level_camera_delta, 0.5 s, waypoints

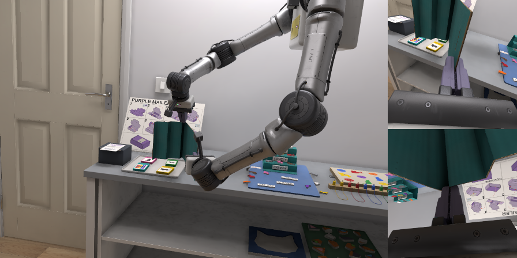R -26 237 1431, 15 87 47, -95 0 30, 1. L 32 329 1158, -18 0 98, 98 0 18, 1. Base. Camera 1250, 1 19 98, 100 -7 0

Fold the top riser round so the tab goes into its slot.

R472500494501490501499 L504500508500500500499 B500500500
